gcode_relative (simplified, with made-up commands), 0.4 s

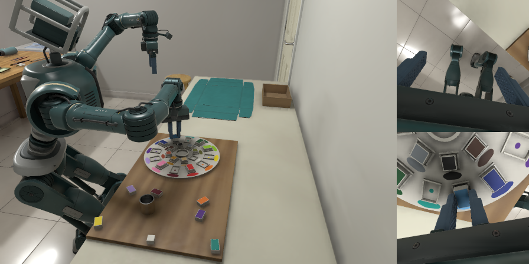R 436 -143 49, 0 -1 -100, -100 -9 0, 20. L 391 144 251, 0 0 -100, 0 -100 0, 110. Base. Camera 290 -1117 607, 21 85 -48, 97 -24 1

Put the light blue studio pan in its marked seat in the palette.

T1 G91 G1 X0.3 Y-0.3 Z-9.5 A0.0 B0.0 C0.0 S35.3
